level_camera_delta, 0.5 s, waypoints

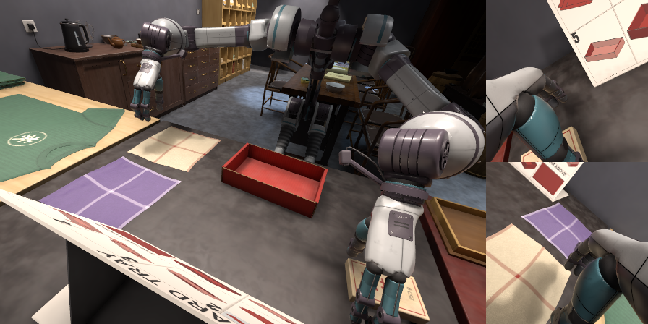R -300 331 770, -1 100 3, -20 3 -98, 75, tips 21 10 153, 30 105 154, 6 106 154. L 254 392 216, 0 100 0, 28 0 96, 109, tips 21 7 153, 30 -123 155, 6 -122 154. Base. Camera 1271, 5 56 83, 100 -10 0

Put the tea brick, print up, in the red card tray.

R500500500500500500499t500501500i500500500m500500500 L550508504499498501501t500500500i500500500m500501500 B500500500
